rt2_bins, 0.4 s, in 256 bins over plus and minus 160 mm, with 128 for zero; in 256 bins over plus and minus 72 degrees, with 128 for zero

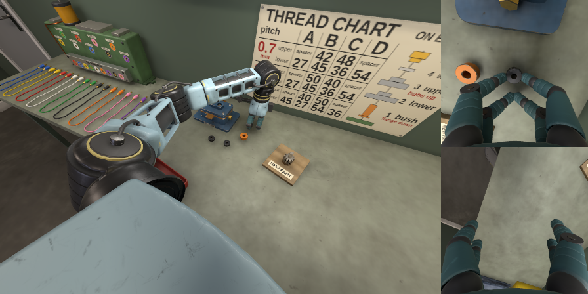R 376 -250 269, -1 1 -100, 66 75 -1, 112, tips 19 -66 131, 19 66 131, -19 66 131, -19 -66 131. L 546 315 20, 0 0 -100, 91 41 0, 20, tips 19 17 131, 19 -19 131, -19 -6 130, -19 5 130. Base. Head 47 52. Camera 105 55 513, 41 44 -79, 73 -68 0

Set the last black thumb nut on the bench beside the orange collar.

0 128 128 128 128 128 128 0 128 128 128 128 128 128 128 128 128 128 128 128 128 128 129 128 128 128 186 128 140 131 128 111 132 128 113 133 128 143 133 128 128 128 128 128
